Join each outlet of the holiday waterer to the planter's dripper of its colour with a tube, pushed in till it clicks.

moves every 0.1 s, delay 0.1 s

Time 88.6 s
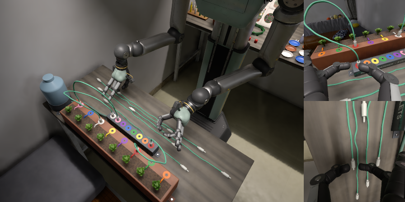C549 R460704441488598486437482424017t500482629i523603629m500516631r477602629e535659507 L514685364428537441446525581017t500518629i523397629m500484630r477401633e635659440

L514487501497502482500
L515488501497502481500
L515491501497504481500e500500487
L515496500498506482500e502500483
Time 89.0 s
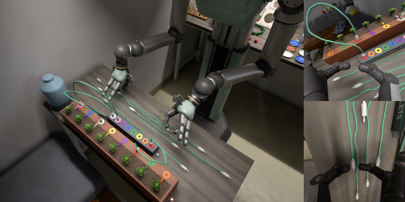C549 R460704441488598486437482424017t500482629i523603629m500516631r477602629e535659507 L520681364438554442460542581017t500518629i523397629m500484630r477401633e636659436

L516501500498507482500
L516503500498508483500
L516504500499508483500
L515504500499508483500
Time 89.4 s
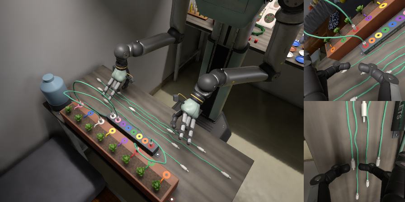C549 R460704441488598486437482424017t500482629i523603629m500516631r477602629e535659507 L526682364447566447479551584017t500518629i523397629m500484630r477401633e637659431

L515504500499508482500
L516505500500508482500
L517507499501509483500
L519511499502510484500
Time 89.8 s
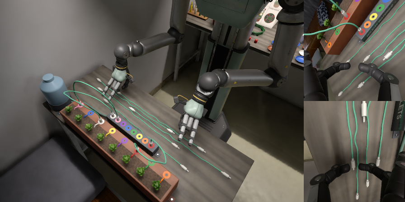C549 R460704441488598486437482424017t500482629i523603629m500516631r477602629e535659507 L533684364459578452503554584017t500518629i523397629m500484630r477401633e639657419

L520514499504511485500
L522517498506512486500
L523520498507512486500
L523520498507512487500
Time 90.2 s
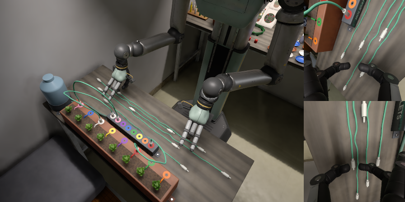C549 R460704441488598486437482424017t500482629i523603629m500516631r477602629e535659507 L544693363472590466532542585017t500518629i523398629m500484630r477401633e636659428

L522520497507512487500
L520520497507512487500
L515520496508512488500
L510520496508511489500
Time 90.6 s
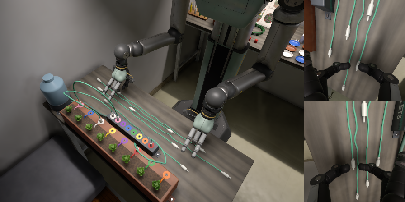C549 R460704441488598486437482424017t500482629i523603629m500516631r477602629e535659507 L551701362483596479552527581017t500518629i523398629m500484630r477401633e630659432

L504516497507509492500
L502511498505506495500
R501499501
L501501500500501499500
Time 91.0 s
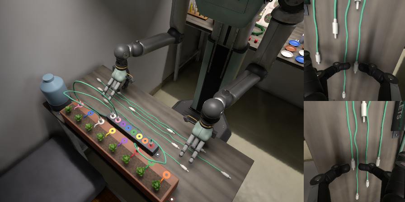C549 R460704441488598486437482424017t500482629i523603629m500516631r477602629e535659507 L553707361491599490563513577017t500518629i523398629m500484630r477401633e623659430

hold
hold
R499516500502500498500 L503509499
R497531499504500497500 L505519499500501500500
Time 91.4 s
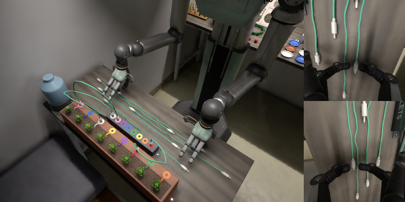C549 R460706441489599487437484424017t500482629i523603629m500516631r477602629e534659507 L554709361492599490563513576017t500518629i523398629m500484630r477401633e623659430

R498528499503500498500 L504519500
R500515500 L502511500
R501506501 L501505500
hold
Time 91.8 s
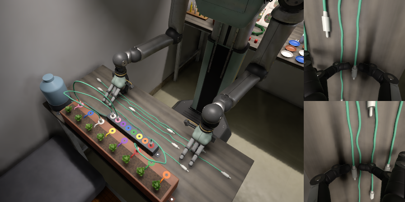C549 R459714441491599490437487424016t500483628i523603629m500517630r477602629e532659506 L555714361492599490564513576016t500517628i523398629m500484630r477401633e623659431

hold
Rt500500501m500499500 Lt500501502m500501500
Rt500503501m500495500 Lt500497502m500505500
hold
Rm500500501 Lm500505500
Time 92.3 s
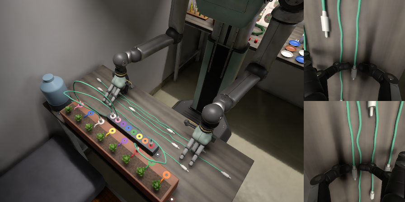C549 R459714441491599490437486424015t500484628i523603629m500516630r477602629e532659506 L555714361492599490564513576012t500516627i523398629m500486630r477401633e623659430

Rt500503501 Lt500498502m500505500
Lt500498502m500505500
Rt500502501m500501501 Lt500498502m500505500
Rt500502501 Lt500502501m500501499
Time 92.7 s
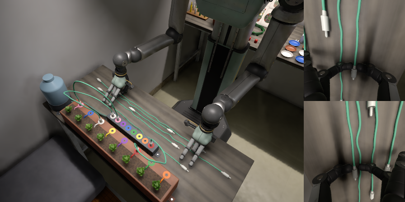C549 R459714441491599490437486424012t500487628i523603629m500517630r477602629e532659506 L555714361492599490564513576004t500513628i523398629m500491631r477401633e623659430

Rt500502501 Lt500494497i500503502m500513492r500498498
Rt500502501m500501501 Lt500487492i500506505m500523482r500501500
Rt500502501 Lt500482488i500506505m500529474r500504503
Rt500502501 Lt500482489i500506505m500528476r500505504
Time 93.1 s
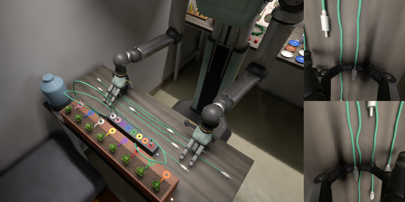C549 R459714441491599490437486424009t500489628i523603629m500517629r477602629e532659506 L555714361492599490564513576000t500512626i523400631m500493629r477403634e623659430

Rt500502501 Li500506505r500504503
Rt500502501 Li500507505
Rt500502501 Li500507504m500528476r500502501
Rt500502501 Lt500483489i500507504
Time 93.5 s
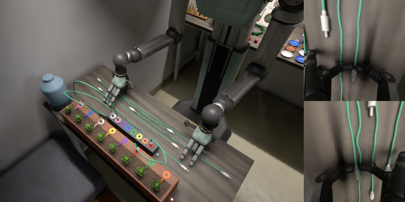C549 R459714441491599490437486424007t500492628i523603629m500517629r477602629e532659506 L555714361492599490564513576000t500510626i523407637m500493629r477409639e623659431

R501503501t500502501 Li500507504r500502501
Rt500502501 Li500507504r500504502
Rt500502501 Li500507504r500505503
Rt500501499m500496499 L501501501
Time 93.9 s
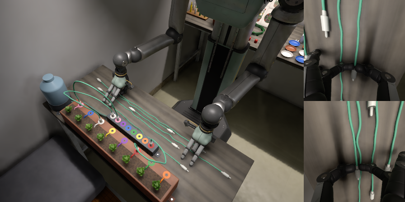C549 R459714441491599490437486424005t500494628i523603629m500517629r477602629e532659506 L555714361492599490564513576000t500510626i523415642m500493629r477412640e623659431

Rt500508494i500497502m500483492r500497503 Li500505502m500529476r500505502
Rt500514488i500494505m500473483r500495504
Rt500516486i500494505m500472480r500494505
Rt500516487i500494505m500473481r500494505 Li500505502m500529475r500505502
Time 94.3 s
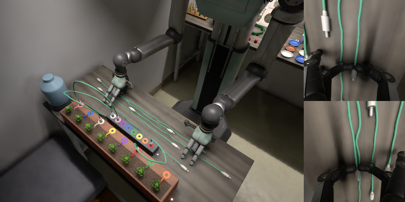C549 R459714441491599490437486424000t500496626i523599632m500514628r477599632e532659506 L555714361491599489564514576000t500510626i523418643m500494630r477417643e623659431

Rt500515488i500494505m500473482r500494505
Rt500513491i500493505m500476486r500493505
Rt500511492i500494504m500479488r500493504 L501501501
R502499502t500509494i500498501m500482491r500493504 L501498501
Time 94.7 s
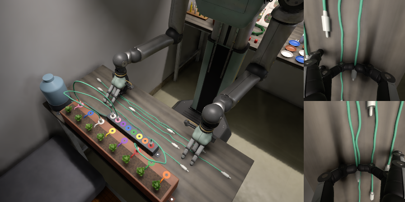C549 R459714441491599490437486424000t500497626i523592638m500514628r477593636e532659506 L555714361491599489564514576000t500510626i523419643m500494630r477419643e623659431

R502496501t500507495i500498501m500485493r500493504 L501495502
R503489500t500505497m500489495r500496502 L500489503
R504484499t500504498m500491497r500500501 L499484503
R504484498t500502499i500501499m500495498r500504498 L498484503
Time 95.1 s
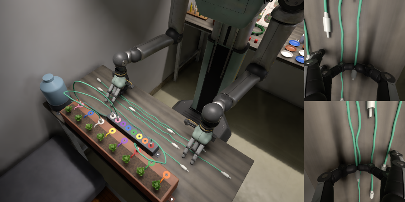C549 R459712441491599490437487424000t500496627i523589639m500514629r477587640e532659506 L554712361492599490564513576000t500510627i523422644m500494630r477421644e623659431

R504488498i500503498r500505497 L498488503
R502493499t500502499i500504497m500496499r500504497 L499493502
R501497500i500505497r500505497
L500499500
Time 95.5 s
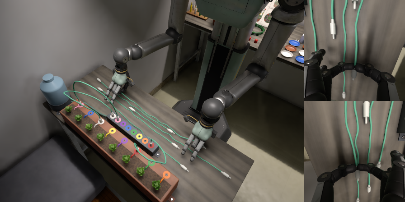C549 R460707440491599490437487424001t500495628i523592637m500514630r477592637e532659506 L554707362492599490564513576000t500510627i523422645m500494630r477421644e623659430

Ri500503498m500496498r500503498
Ri500502498r500503497
Rt500503498i500503498m500495497
Rt500504498i500500499m500494497
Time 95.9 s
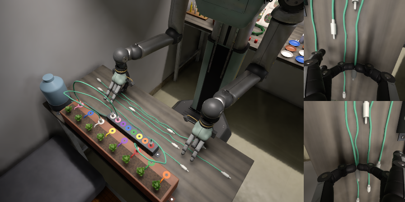C549 R460707440491599490437487424001t500495628i523596635m500514630r477594636e532659506 L553707362492599490564513576000t500510627i523422645m500494630r477421644e623659430

Rt500504497i500499501r500504497
Rt500505497m500492496
Ri500498501
Ri500508493r500507494
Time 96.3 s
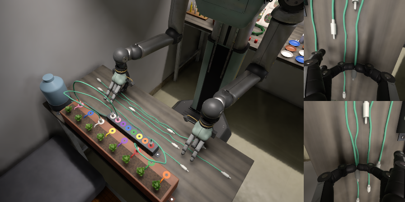C549 R460707440491599490437487424000t500495628i523596635m500514630r477597634e532659506 L553707362492599490564513576000t500510627i523422645m500494630r477421644e623659430

Rr500506494
hold
hold
Rr500505496
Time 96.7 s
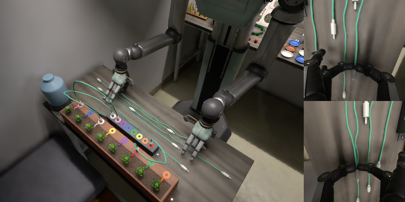C549 R460707440491599490437487424000t500495629i523603629m500514630r477600631e532659506 L553707362492599490564513576000t500510627i523422645m500494630r477421644e623659430

hold
hold
hold
hold
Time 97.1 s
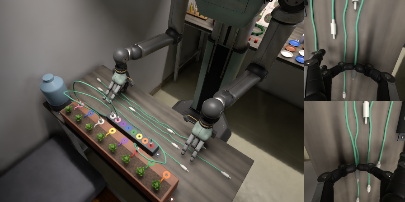C549 R460707440491599490437487424000t500495629i523604628m500514630r477603629e532659506 L553707362492599490564513576000t500510627i523422645m500494630r477421644e623659430

hold
hold
hold
R501496500499501501500 L501496501499498501500
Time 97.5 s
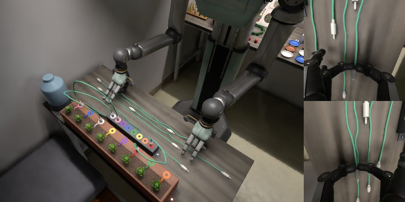C549 R460707440491599490437487424000t500495629i523604628m500514630r477603629e532659506 L553707362492599490564513576000t500510627i523422645m500494630r477421644e623659430

R502491499497503503500 L500491501498497502500
R502484498495505506500 L500484502497494502500
R503478497493508508500 L501477502496491503500
R503472496491510510500 L501471503495489504500
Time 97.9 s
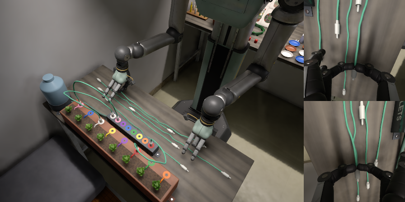C549 R460704439486598487434481427000t500495629i523604628m500514630r477603629e533659509 L553703362491599487560516578000t500510627i523422645m500494630r477421644e625659430

R504469495489511512500 L501469503494489505500
R504469495489511512500 L500469502494488505500
R504470495489511511500 L500469502494488505500
R505472494488510509500 L500470500494489506500
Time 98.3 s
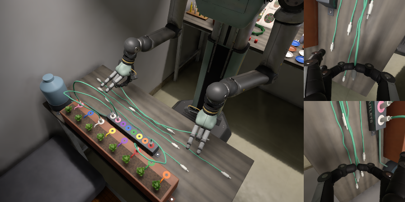C549 R461689437465590475428457445000t500495629i523604628m500514630r477603629e526657527 L553689363487596475542528586000t500510627i523422645m500494630r477421644e635658422

R506475493486509507500 L501473499495489507500
R509477493484509505500 L502476499495490508500
R510479493483509503500 L503478498495491509500
R511481493483508502500 L504480497495491510500
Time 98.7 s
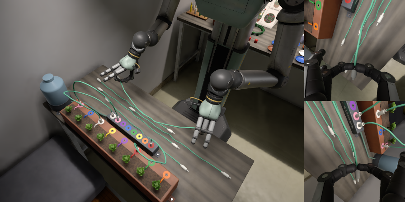C549 R464679433452580463427441467000t500495629i523604628m500514630r477603629e516652539 L553678362481592465525539589000t500510627i523422645m500494630r477421644e642656416

R511482493483507501500 L504481496495491510500
R511482492482507501500 L503481496495491510500
R511482492482508501500 L503481496495491509500
R510481492482508502500 L503480496494491510500
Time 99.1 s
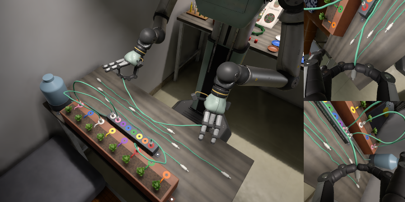C549 R467672430447569451425435488000t500495629i523604628m500514630r477603629e515651542 L554671360475586456508547588000t500510627i523422645m500494630r477421644e648653412

R511482492482508502500 L503481495494491510500
R511484491482508501500 L501483494496492512500
R511486490482507500500 L498486492497492513500
R512488488482506499500e513503499 L495488490497493516500
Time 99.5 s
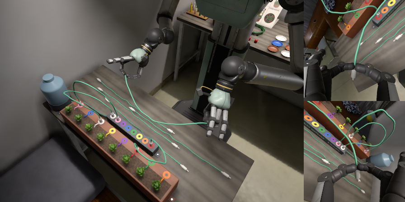C549 R472663425438552440427435519000t500495628i523604628m500514630r477603629e523653541 L555662357467577445486554583000t500510627i523422645m500494630r477421644e658645399

R512490487482505499500 L493491487497494517500
R512491486482505499500 L493493487498494518500
R513492486482505498500 L492493486498494518500
R512492486481504498500 L493494485498494519500
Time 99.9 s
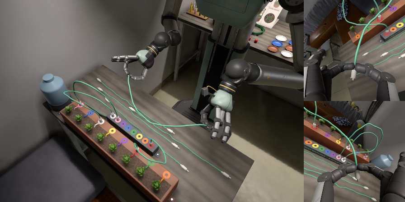C549 R477659419434536434428444541000t500495628i523604628m500514630r477603629e529655539 L551658351455565438465551579000t500510627i523422645m500494630r477421644e660648408

R512493484482504498500 L492495484497495519500e499510526
R510495481484502498500 L490497483497495519500e498506516
R509497478486500497500 L487498481498495519500e494505511
R507500476488498496500 L485502481498495518500e490506509
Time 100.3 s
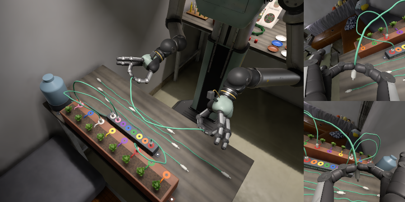C549 R482656411432521430428460557000t500495628i523604628m500514630r477603629e533656534 L547656343445548432445540573000t500510627i523422645m500494630r477421644e658652417

R506502474489497496500 L483503481497495519500e487506507
R505502473490497496500 L482504481497495519500
R506503473490496496500 L482504480498495519500
R507507471491496496500 L481505481498496518500
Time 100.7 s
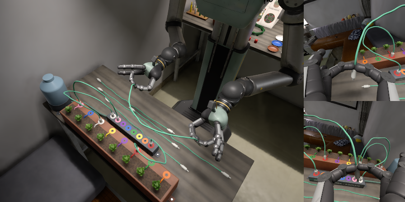C549 R484657400435514425425472560000t500495628i523604628m500514630r477603629e533658529 L540657335439532427432527568000t500510627i523422645m500494630r477421644e653654419

R508512469491496495500 L479506483498496516500
R510520465492495495500 L477510485498495513500
R512528463492494495500 L474512487499495511500
R513532462493494495500 L473514489499496510500
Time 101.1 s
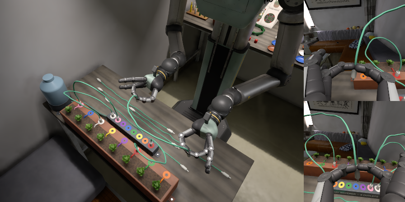C549 R489664384442508419419487557000t500495628i523604628m500514630r477603629e533659516 L530661326439514422422511562000t500510627i523422645m500494630r477421644e637657421

R514534461494494495500e500500466 L473516490499496509500
R512535464495495496500e500498465 L476520492500497507500
R511535470496496497500e503497465 L480523494500498505500
R508532479498498498500 L487525497
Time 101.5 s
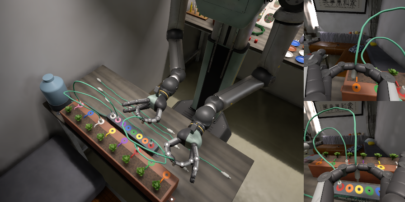C549 R494677369448504415415497552000t500495628i523604628m500514630r477603629e534659505 L519668321442506419419502558000t500510627i523422645m500494630r477421644e625658421

R505526487 L493523500500499501500
R503517494500499500500 L497516501
R501508499 L499508501
R500504502 L500502501
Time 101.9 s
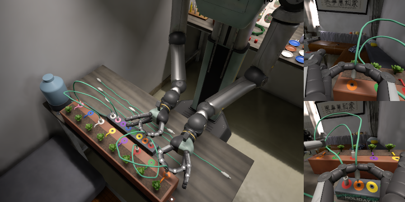C549 R496689362450503413413500550000t500495628i523604628m500514630r477603629e536657495 L515678320443505418418500557000t500510627i523422645m500494630r477421644e618657420

hold
R500499501
hold
hold
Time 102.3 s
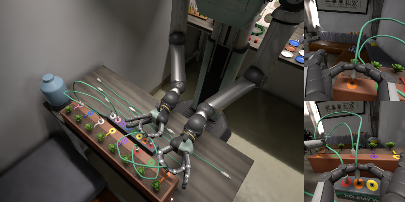C549 R496690362450503413413500550000t500495628i523604628m500514630r477603629e536657495 L515679320443505418418500557000t500510627i523422645m500494630r477421644e618657420

hold
hold
R499499502 Lt500482488r500501501
hold
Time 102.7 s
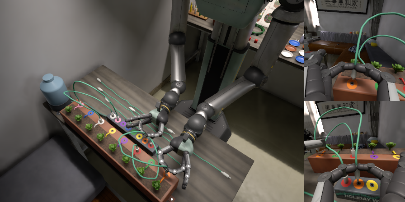C549 R496690362450503413413499550000t500495628i523604628m500514630r477603629e536657495 L515679320443505418418500557000t500510627i523422645m500494630r477421644e618657420

hold
hold
Lt500484489m500528477
Lt500486491i500498500m500525481r500499499
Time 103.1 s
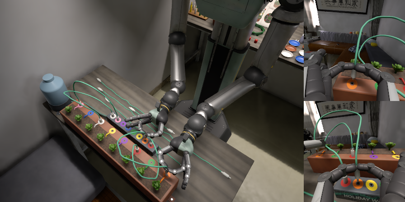C549 R496690362450503413413499550000t500495628i523604628m500514630r477603629e536657495 L515679320443505418418500557000t500510627i523422645m500494630r477422645e618657420

R500501500500501499500 L501501501t500488493i500497499m500522484r500497498
R499505499501502499500 L501505501500500499500t500489494i500495498m500520486r500495497
R499507498501502499500 L501507501i500495497r500494497
R499506498 L500507501500500499500t500488492m500521484r500495498
R499505499 L500506500
